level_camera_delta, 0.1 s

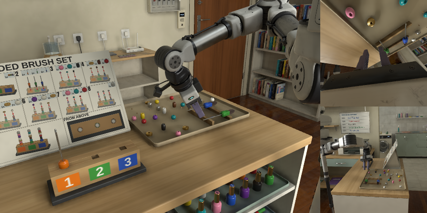R 117 342 764, 44 85 29, -20 -23 95, 30. Base. Camera 426, -1 39 92, 100 3 0

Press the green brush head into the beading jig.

R536504530496489486500 B500500500
